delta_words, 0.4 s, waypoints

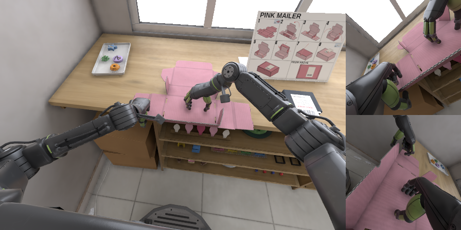R 108 550 453, 3 100 0, -97 3 24, 54, tips 15 12 124, 21 81 125, 4 81 125, -12 82 122, -27 84 109. L -109 550 405, 2 99 16, -13 16 -98, 24, tips 16 -20 106, 16 -74 108, 6 -43 74, -10 -40 66, -22 -39 60. Base. Head 8 53. Camera 1369, 0 80 60, 100 0 0

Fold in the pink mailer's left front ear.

R down 11 near 1 tipaway 0 open 1t500500500i500503500m500500500r500500500l500500500 L right 1 up 1 near 1t500500500i500500500m500500500r500500500l500500500 B500500500 E500499
